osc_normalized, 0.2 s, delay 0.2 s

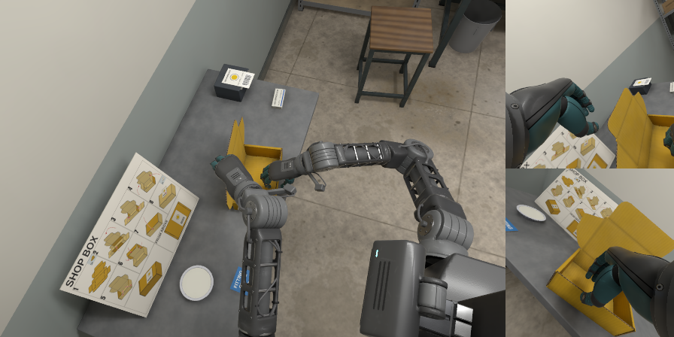R 513 -311 897, 18 4 -98, 94 28 18, 31, tips 15 25 124, 21 70 125, 4 72 125, -12 70 122. L 596 -204 1151, 36 -25 -90, -73 52 -44, 22, tips 15 -28 124, 21 -65 125, 4 -65 125, -12 -65 121. Base. Camera 347 133 1973, 22 -40 -89, -94 -34 -8

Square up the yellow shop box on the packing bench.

[0.002, 0.002, -0.111, 0.000, 0.000, 0.000, 0.65, 0.003, 0.055, -0.014, 0.000, -0.038, -0.009, 0.000, -0.019, -0.006, 0.000, 0.000, 0.000, 0.000, 0.000, 0.000, 0.000, 0.000, 0.000, 0.54, 0.000, 0.000, 0.000, 0.000, 0.000, 0.000, 0.000, 0.000, 0.000, 0.000, 0.000, 0.000, 0.000, 0.000, 0.000]
